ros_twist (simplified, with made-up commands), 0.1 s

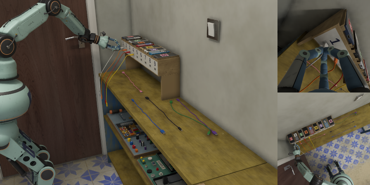R 721 283 942, 89 -14 -43, 6 -91 41, 0, tips 0 -7 147, 4 2 144, -9 6 147. Base. Camera -38 -1739 1460, 38 85 -37, 90 -42 -5

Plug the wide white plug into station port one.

twist: {linear: {x: -0.012, y: 0.000, z: 0.000}, angular: {x: 0.00, y: 0.00, z: 0.00}}
gripper: {position: 0.011}
thumb: {thumb_x: 0.000, thumb_y: -0.087, thumb_z: 0.019}
index: {index_x: 0.082, index_y: 0.049, index_z: 0.026}
middle: {middle_x: -0.084, middle_y: 0.048, middle_z: 0.029}
cmd_vel: {linear: {x: 0.000, y: 0.000}, angular: {z: 0.00}}
